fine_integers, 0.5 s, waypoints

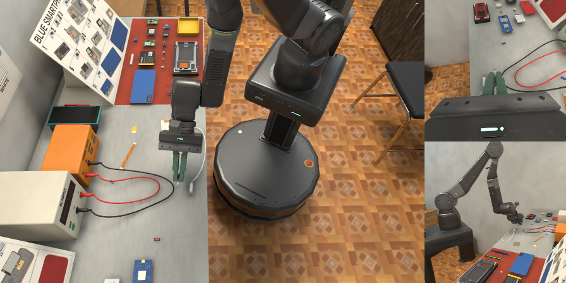R 541 -142 62, 68 30 -67, 43 -90 3, 5. Base. Camera 799 92 751, -49 -26 -83, -49 87 2
54053,-14202,6171,-26729,-6147,-11895,526,0,0,0

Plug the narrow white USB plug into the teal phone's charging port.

53406,-16698,12510,-30094,-4872,-13256,42,11,-17,-2
